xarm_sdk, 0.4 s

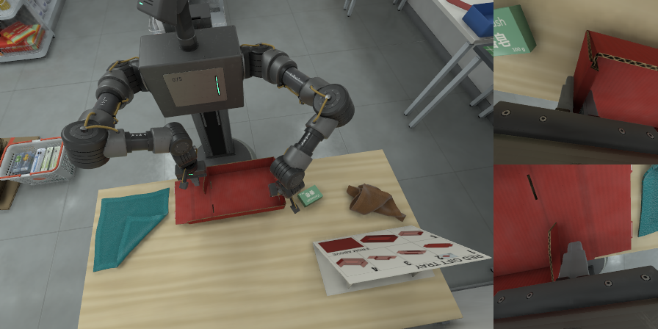R 420 -70 98, 11 0 -99, 0 -100 0, 0. L 503 268 73, -26 0 -97, 0 -100 0, 9. Base. Camera 826 97 995, -45 5 -89, 16 99 -2
right.set_servo_cartesian([419.6, -70.4, 97.7, -180.0, -6.3, 0.1])
right.set_gripper_position(0)
left.set_servo_cartesian([502.8, 267.9, 73.1, -179.9, 15.0, 0.0])
left.set_gripper_position(66)
base.move(0.0, 0.0, 0.0)

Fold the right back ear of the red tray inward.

right.set_servo_cartesian([480.4, -75.9, 120.6, -179.9, -2.3, 0.0])
right.set_gripper_position(2)
left.set_servo_cartesian([502.9, 267.7, 73.4, -180.1, 15.0, 0.0])
left.set_gripper_position(31)
base.move(-0.1, 0.0, 0.0)
